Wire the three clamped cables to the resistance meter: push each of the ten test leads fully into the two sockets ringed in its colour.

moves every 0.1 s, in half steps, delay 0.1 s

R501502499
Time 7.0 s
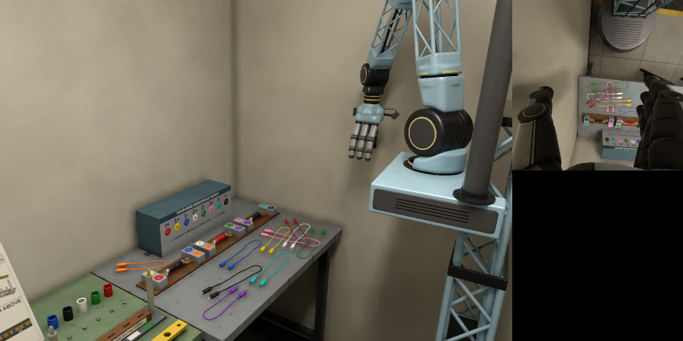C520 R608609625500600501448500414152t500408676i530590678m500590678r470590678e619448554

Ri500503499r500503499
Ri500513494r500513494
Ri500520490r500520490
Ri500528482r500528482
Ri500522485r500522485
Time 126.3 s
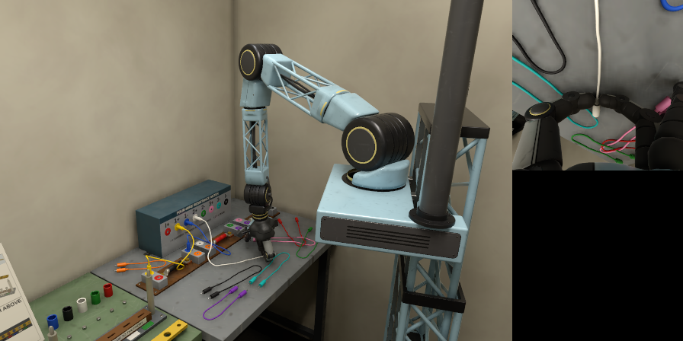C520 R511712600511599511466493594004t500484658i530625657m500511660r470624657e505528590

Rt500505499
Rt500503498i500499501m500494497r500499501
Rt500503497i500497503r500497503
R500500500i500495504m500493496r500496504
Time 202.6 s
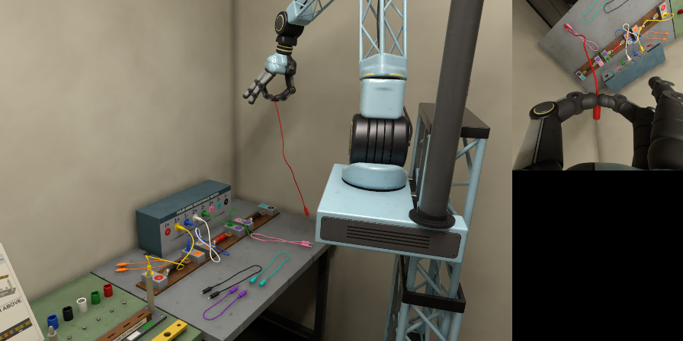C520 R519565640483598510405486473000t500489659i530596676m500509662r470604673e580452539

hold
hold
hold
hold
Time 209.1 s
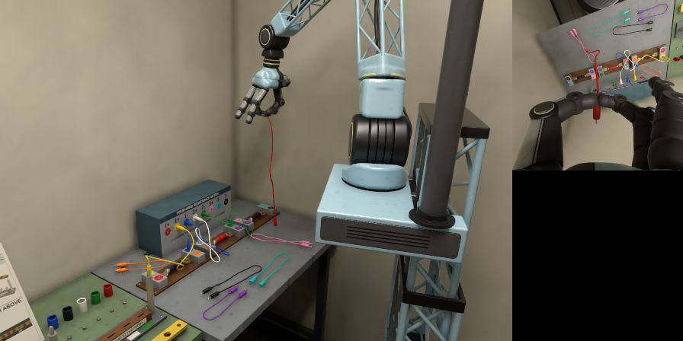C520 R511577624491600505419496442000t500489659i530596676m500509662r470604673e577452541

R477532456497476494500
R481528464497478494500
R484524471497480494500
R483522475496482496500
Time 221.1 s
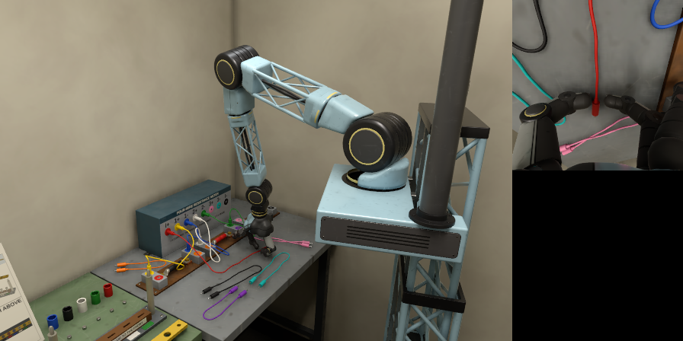C520 R506711609502598519436487576020t500478658i530625657m500521660r470622659e487531574

hold
Rt500503500m500497500r500502498
Rt500504500m500496500
Rt500504500m500495500
Rt500504500m500495500r500503497
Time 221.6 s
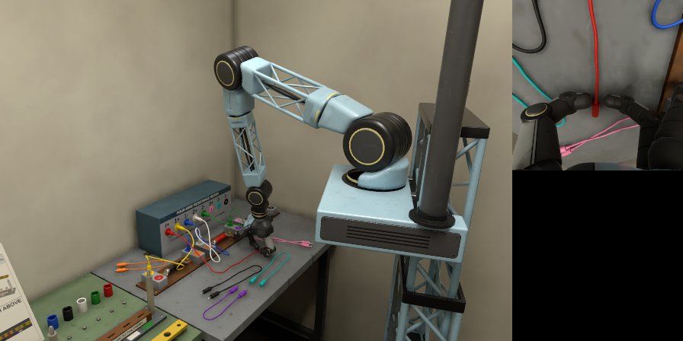C520 R506712609502598519436486575016t500480657i530625657m500519660r470622660e487532575

Rm500496500
Rt500503500m500495500
Rt500503500m500495500
Rt500504500m500495500
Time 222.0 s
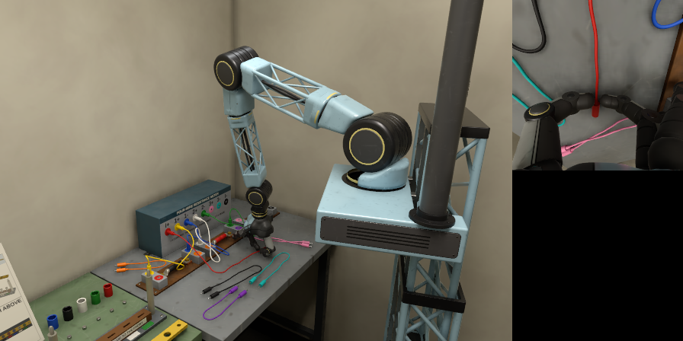C520 R506712609502598519436486575007t500483658i530625657m500513660r470621660e487532575

Rt500504500m500495500
Rt500504500
R500494500t500502498i500499501m500495497r500503497
R500484500t500503498i500497503m500494497r500502498
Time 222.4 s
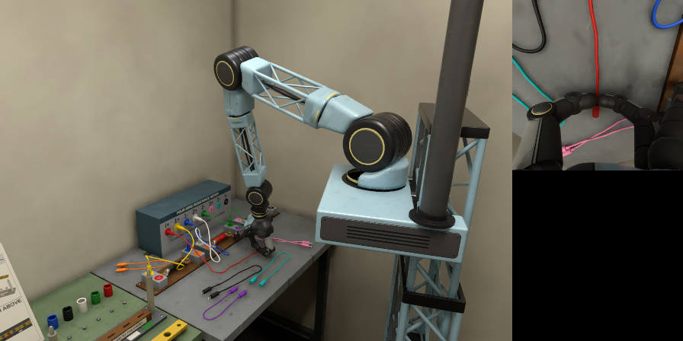C520 R506712609502598519436486575000t500486658i530625657m500509661r470621660e487532575

R500470500i500495504r500501499
R500458500t500503498i500494505m500494497r500501499
R500462500t500504498m500494497r500501499
Ri500496503m500493496r500501499
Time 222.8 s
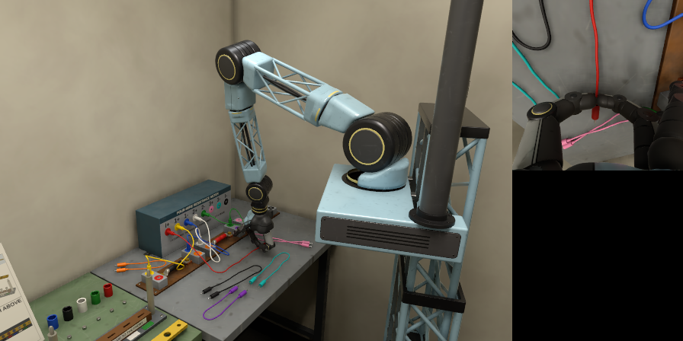C520 R506706609502598519436486575000t500487658i530620661m500508660r470619662e488526574

R500496500t500505497m500492495r500501499
Ri500497503m500491495
hold
R500500500t500506496i500497502m500490494r500502498
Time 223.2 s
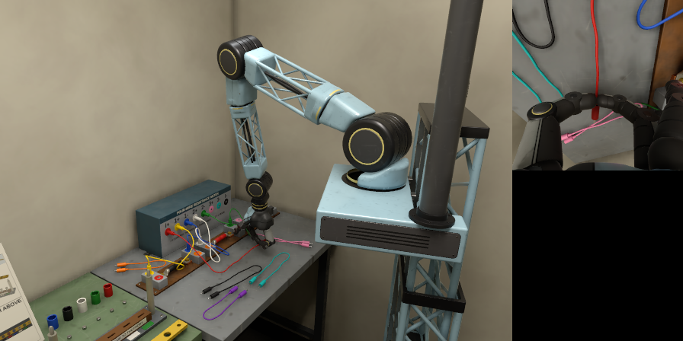C520 R506703609502598519436486575000t500487658i530617663m500508660r470617664e489524573

Rt500507496i500501499m500489494r500502498
R496486498500502500500
R492460494500504500500t500508496i500499501m500488493r500503498
R475442482500516503500t500509495m500487492
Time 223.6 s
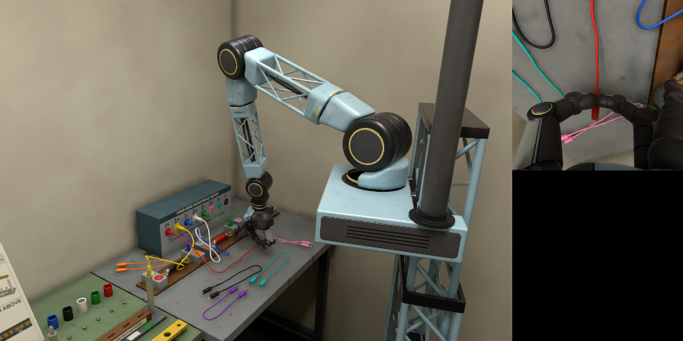C520 R506703609502598519436486576000t500487658i530616664m500508660r470614666e490523573

R454438464501534507500
R437444454502548509500i500499500m500485491r500502498
R433450450501554510500t500510494i500501499m500484490r500501499
R434458451501558510500i500499500
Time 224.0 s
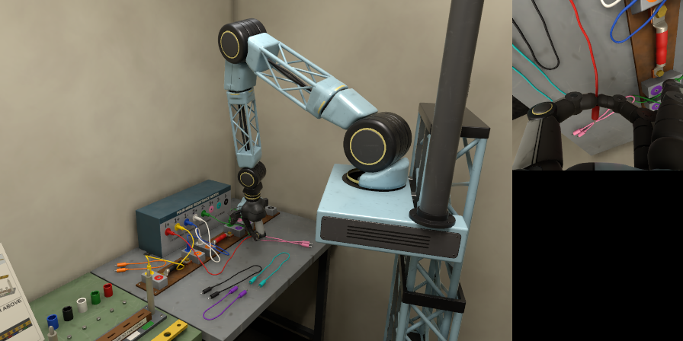C520 R497690603502598520455483588000t500487658i530613666m500508660r470616665e490510564

R437464454502562511500t500511493i500496502m500483489r500502498
R434472451502562511500
R434478451501562513500t500512493i500496503m500482488r500502498
R434486451502562514500
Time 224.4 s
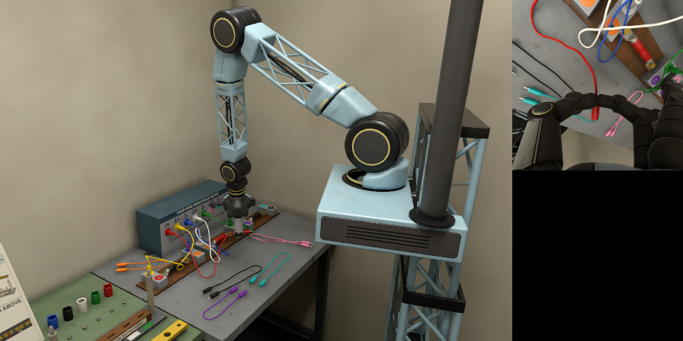C520 R485683594502598520493480598000t500487658i530611667m500508660r470612667e486503551

R434492451505560517500t500513492i500497502m500480487r500504497
R435496449510554526500
R437500449517548536500t500513491i500497501m500479485e477502448
R444500453523540544500
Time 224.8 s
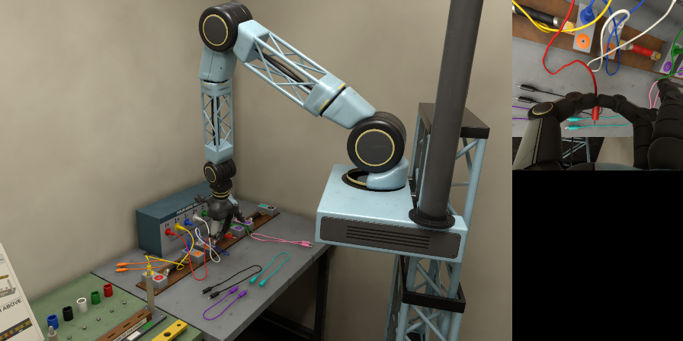C520 R471680583499598521539481590000t500488658i530607670m500508660r470610669e480502537

R444502450526532547500t500514491i500499501m500477484r500503498e468522453
R447502451529522550500e457540444
R448504455530512548500t500515490i500498501m500476483r500502498e444560424
R450504456533502546500e440578416
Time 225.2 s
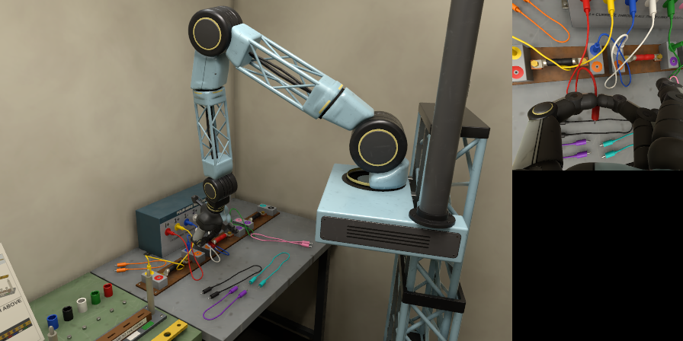C520 R457680572475587542570486570000t500488658i530606671m500508660r470612668e474506526

R450502456536496543500t500516489i500497501m500475481r500499500e440592416
R451502458538494542500t500517489m500474481r500495503e442604412
R451502458538494542500i500498501r500493504
R448504455539494540500t500517488m500473480r500492505
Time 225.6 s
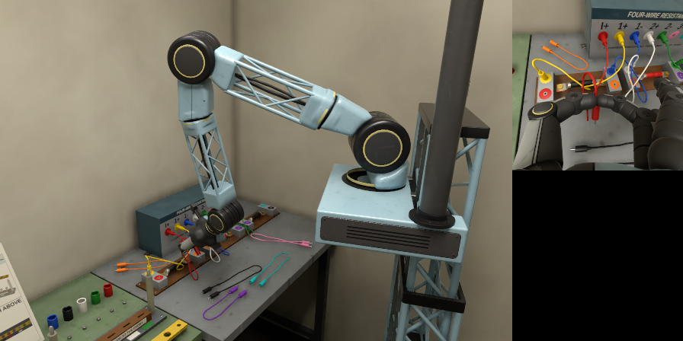C520 R446680563452564560574493567000t500488658i530602672m500508660r470611668e462523509

R447502456539494540500t500518488i500498501m500472479r500494504
R444502456539494540500t500518487i500498501m500471478r500494503
R440502455538496542500
R437506457535496539500
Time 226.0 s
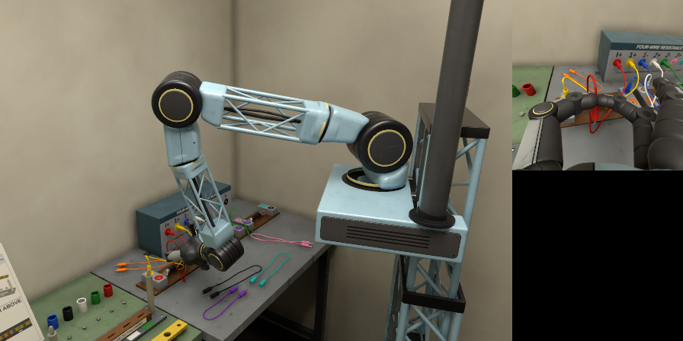C520 R434680554436531571573496568000t500488658i530601673m500508661r470603673e455547491

R434512463531496531500t500519486i500498501m500470476r500498501e497606443
R444522480523496522500e499588463
R462532502t500520485i500497502m500469475r500498501
R480530513
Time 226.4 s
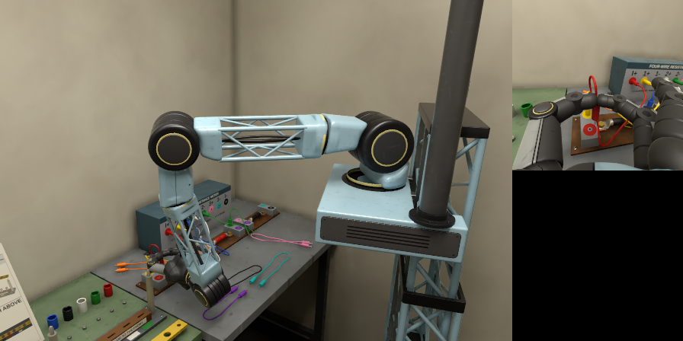C520 R421681547431500573573498569000t500488658i530599674m500508661r470599674e454568480

Rt500521485m500468474r500498501
R499504501
R500500500t500521484i500498501m500467473r500497501
hold
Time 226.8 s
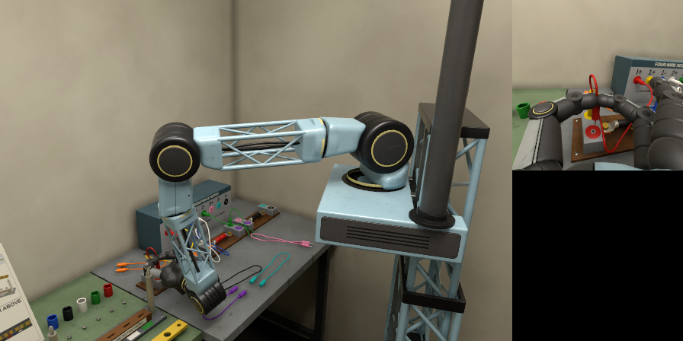C520 R418685549431498572572498569000t500488658i530597675m500508661r470598675e453573481

hold
hold
hold
R499508501
R497518500501502501500
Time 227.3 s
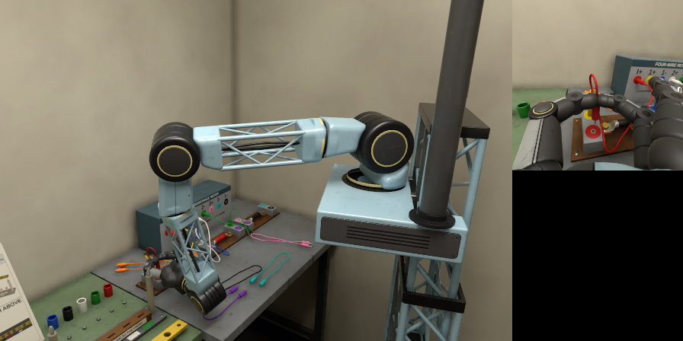C520 R418685549431499572572498569000t500488658i530596676m500508661r470595676e453573481

R497520500
R500516500
R501510501
R500510500
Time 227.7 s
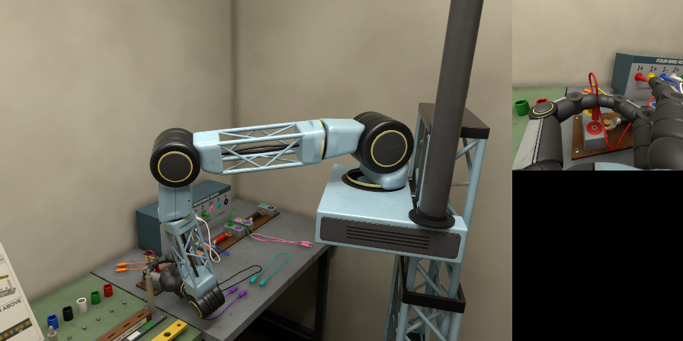C520 R418688549432498573573498568000t500488658i530596676m500508661r470595676e454577481

R500508500
R500508500
R506508497
R509510492
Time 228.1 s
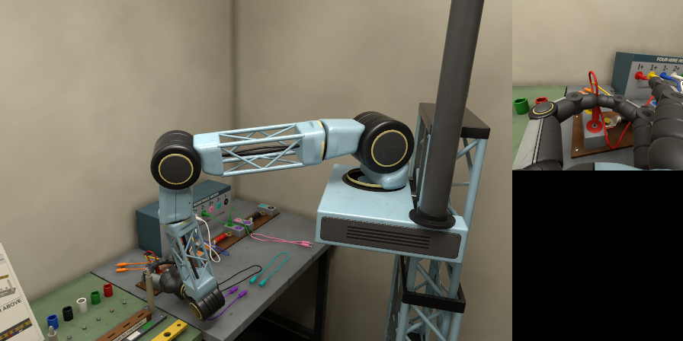C520 R418689549432497573573498568000t500488658i530596676m500508661r470595676e454578481

R512512489
R513514488
R512514489
hold
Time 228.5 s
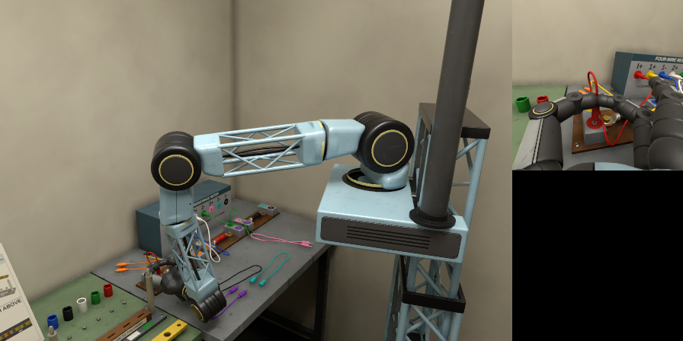C520 R419690547432497573573498568000t500488659i530596676m500508661r470595676e454579481

Rt500522483i500499500m500466471
hold
hold
R504508496
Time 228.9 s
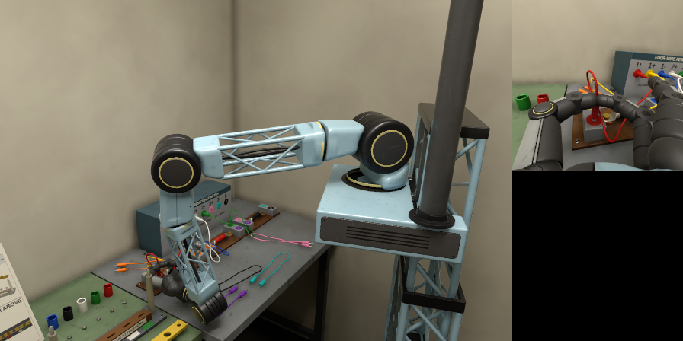C520 R420691547432497573573498568000t500488659i530595676m500507661r470595676e454580481

R505514493
R505518493
R505520493
R506524495
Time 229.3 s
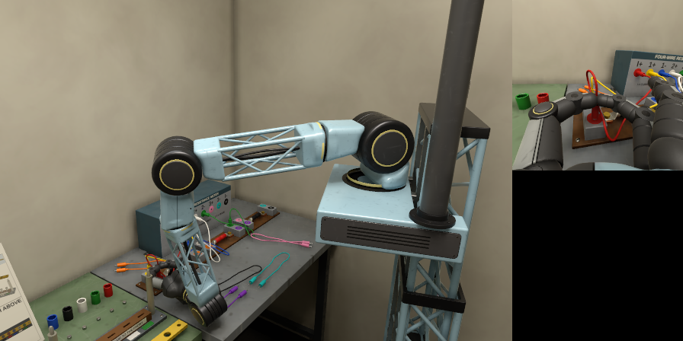C520 R420692547432496573573498568000t500488659i530595676m500507661r470595676e454581481

R506522495
hold
R506522495
R506522495496500496500
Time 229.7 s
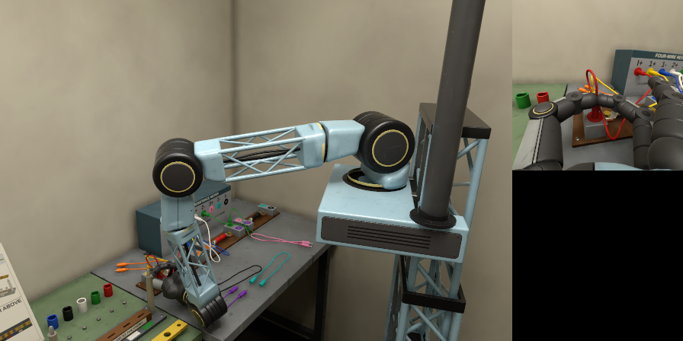C520 R420693547432496573573499568000t500488659i530595676m500507662r470595676e454583481

hold
hold
R506510495
R506502495t500523483m500466471
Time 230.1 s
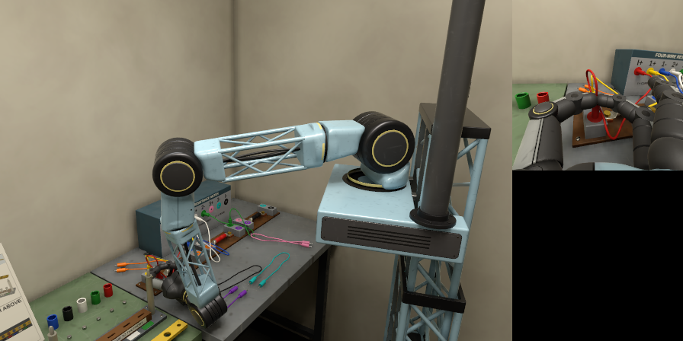C520 R420693547432496573573499568000t500488659i530595676m500507662r470595676e454582481

R506500495t500516488i500508497m500476480r500508497
Rt500502495i500520489m500496492r500520489
Rt500491499i500523487m500511498r500522487
Rt500489500i500518488m500513499r500518488
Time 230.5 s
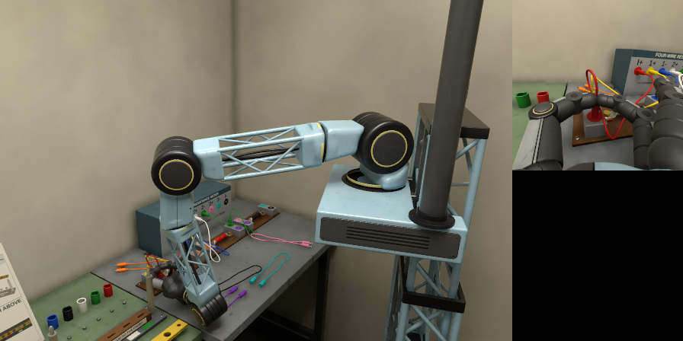C520 R420693547432497573573498568000t500487659i530607670m500508660r470607670e454581481

Rt500489501i500514489m500514501r500513489
Rt500494500i500508493m500507501
Rt500498499m500502500
Rm500499500r500505496
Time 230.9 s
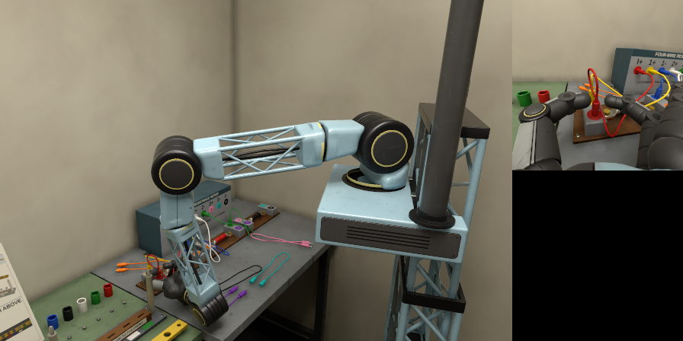C520 R420693546432498573573498568021t500477659i530623659m500521660r470621661e454581481

R501500501t500501500r500505496
R500500500
Rr500503497
hold
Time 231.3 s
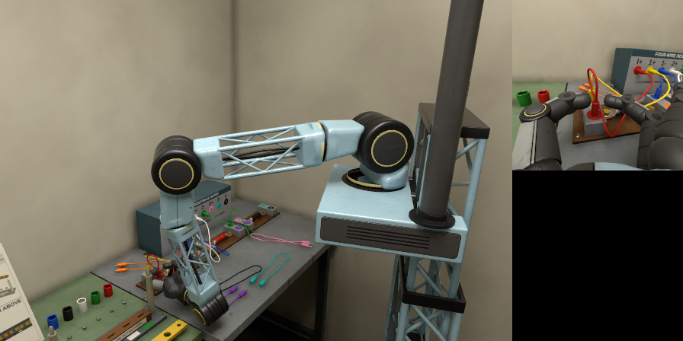C520 R420693546432498573573498568019t500478658i530625657m500520660r470624658e454581481

R501496499
R512474489e501480486
R528452483499500499500e500452482
R558452501495504488500e497434500
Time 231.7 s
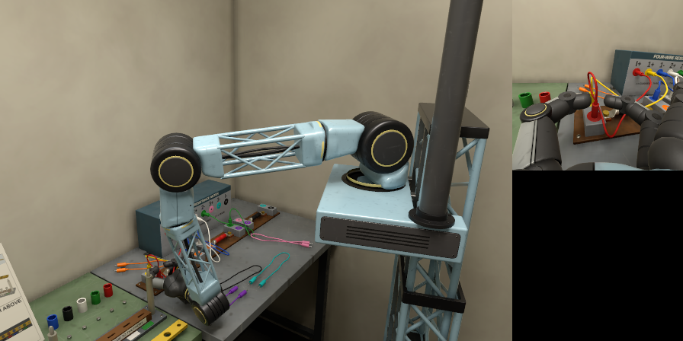C520 R422689545431498573573498569019t500478658i530625657m500520660r470624657e454579480

R582464531488508478500
R592476554486510470500
R593484558483512464500
R591490558481512461500
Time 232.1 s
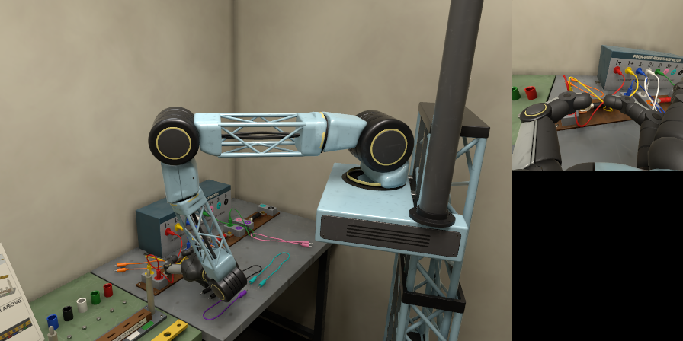C520 R436683550435513575575493566019t500478658i530625657m500520660r470625657e453564483

R586492560479512459500e510414561
R585494561478510458500e514406566
R582494558477508456500e520404573
R582494558475508458500e526402579
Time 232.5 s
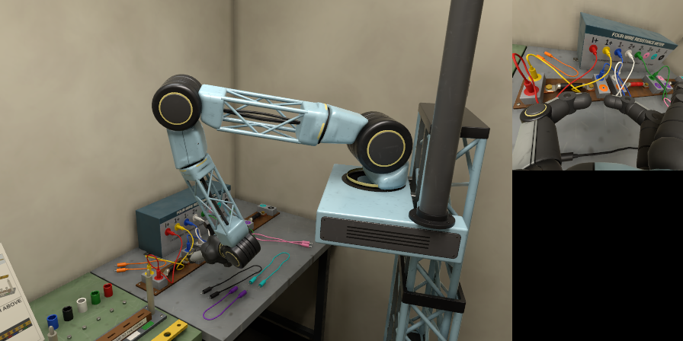C520 R457682563450544575575478563019t500478658i530625657m500520660r470625657e455546496

R582496558472508458500e534404582
R581496559472506458500
R579496558471504456500
R581496559470504457500
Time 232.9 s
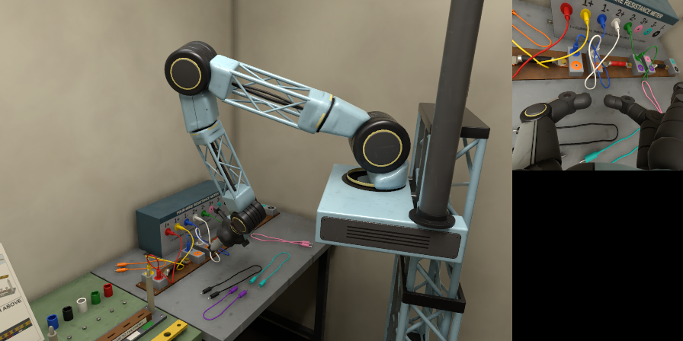C520 R475682575470569566569468565019t500478658i530625657m500520660r470625657e461527513

R581496559468504462500
R582496561466502463500
R583496562466500463500
R585498564466500466500
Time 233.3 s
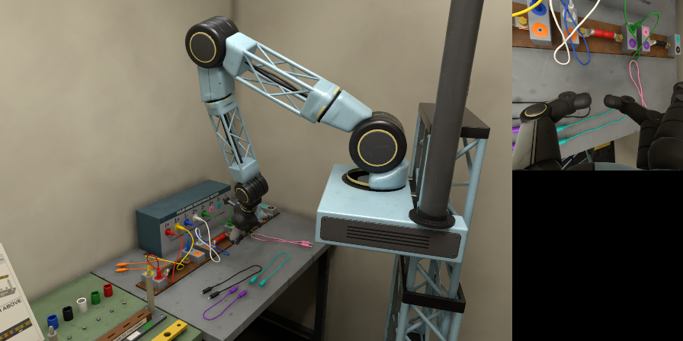C520 R492682587492587549561465572019t500478658i530625657m500520660r470625657e472512532

R582502564466500469500
R583504565467500473500
R580508562469498477500
R576514558471498480500
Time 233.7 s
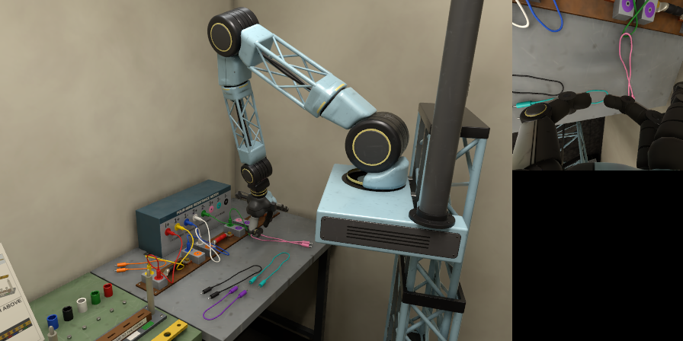C520 R511682600511596527553471580019t500478658i530625657m500520660r470625657e485505552

R574518555474498486500
R571522552476498489500
R575526553478496493500e569526591
R579532555480496496500e568534587
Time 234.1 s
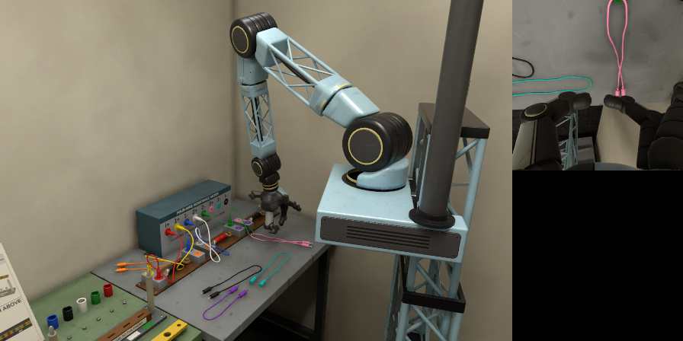C520 R527686611521597510549481585019t500478658i530625657m500520660r470625657e499507572

R578534553486498502500e578532586
R574534549491498508500e589528584
R558536537494498511500e583526571
R534542520
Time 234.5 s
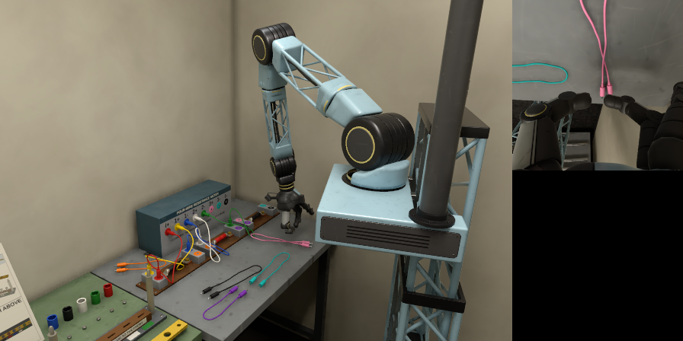C520 R543693622518598501547491588019t500478658i530625657m500520660r470625657e515514590

R511536506501500504500
hold
R501502499
R500498500
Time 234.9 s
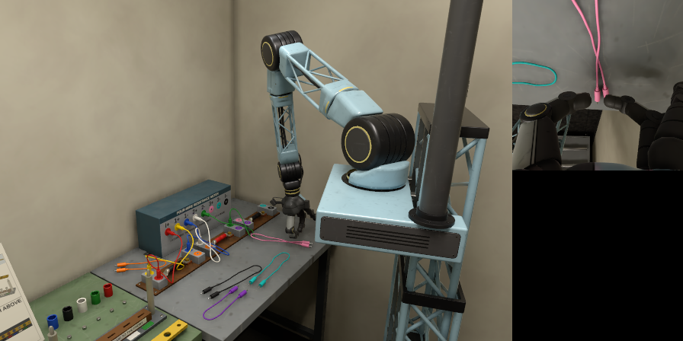C520 R545699624516599500547492588019t500478658i530625657m500520660r470625657e522519598

hold
hold
hold
R506516500506484497500
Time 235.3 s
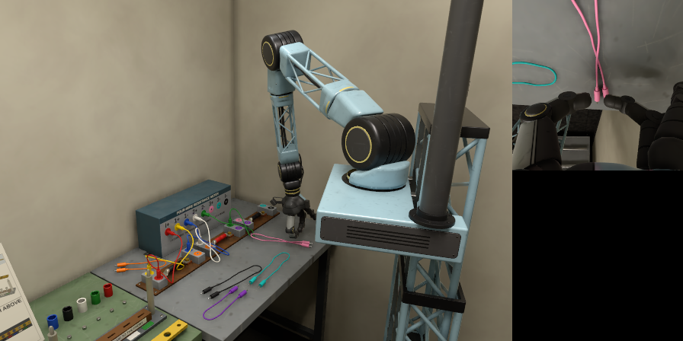C520 R545699624516599500547492588019t500478658i530625657m500520660r470625657e523519598

R510534499514468495500
R509544498516462494500
R507544499516466494500
R507538499510480496500
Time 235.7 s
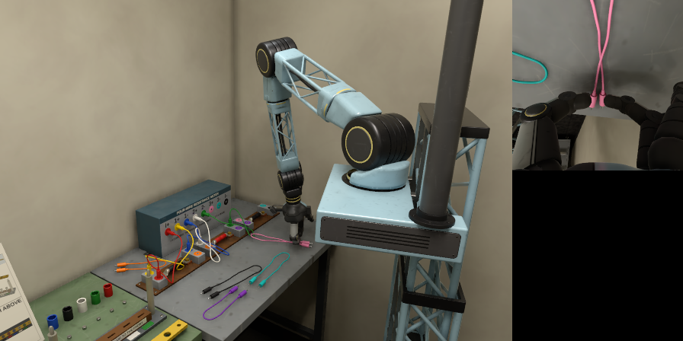C520 R547705624517598511530485594019t500478658i530625657m500520660r470625657e518525598

R504530499504492499500t500501500m500498500
R500518500t500505500m500495500
hold
Rm500497501
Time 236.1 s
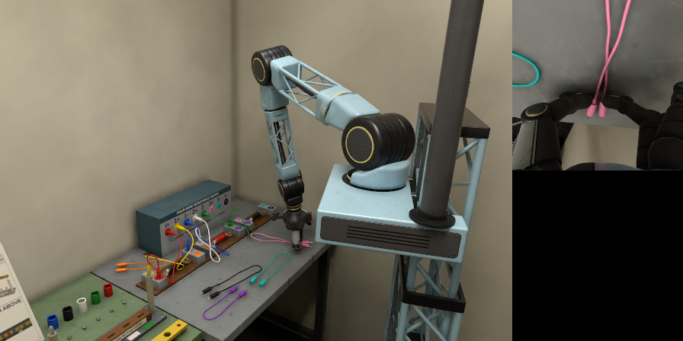C520 R547711624518597517521480596015t500479658i530625657m500517659r470625657e515531599

Rt500504500m500496501
hold
Rt500504500m500496501
Rt500504499m500497501
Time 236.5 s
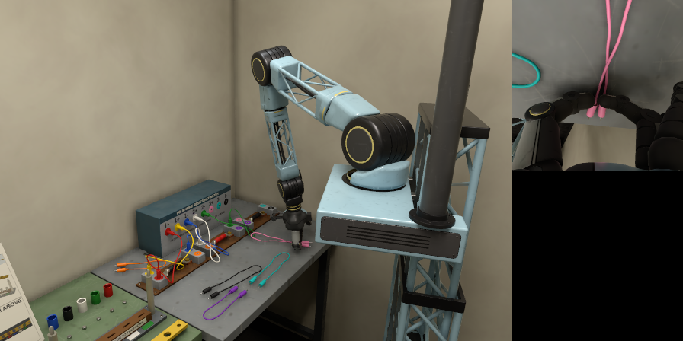C520 R547711624518597517521480596004t500484658i530625657m500511659r470625657e515532599

Rt500504500m500497502
Rt500504500m500497502
R501500499t500499500m500496501
R503492500t500504497i500499501m500495497r500499501
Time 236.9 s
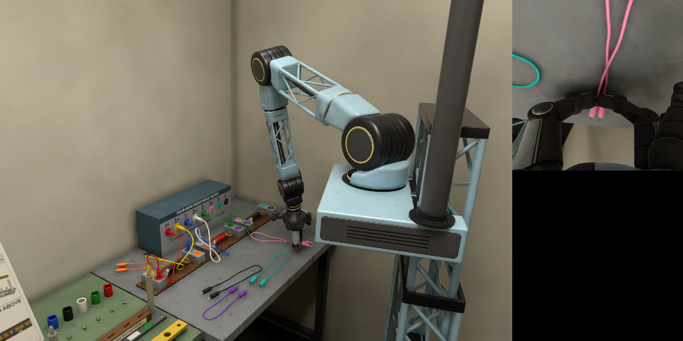C520 R547711624518597517521480596000t500487659i530625657m500508660r470625657e514532598

R503480500t500513491i500494505m500482488r500494505
R501466499t500521486i500493506m500473478r500493506
R499458499t500522485i500492506m500470475r500492506
R499470499i500492506m500469475r500492506
